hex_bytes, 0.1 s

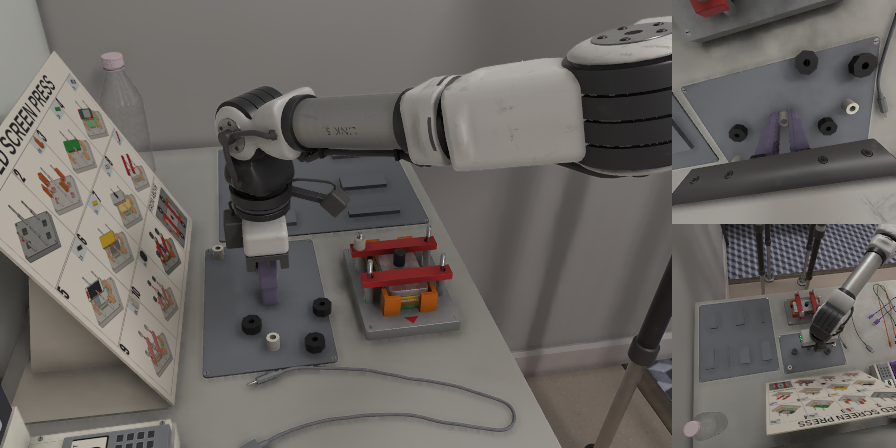R -83 501 583, 0 100 0, 16 0 -99, 13. Base. Camera 1268, 0 57 82, 100 0 0

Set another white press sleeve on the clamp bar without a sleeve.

82480C7DA800800800F7D800800800
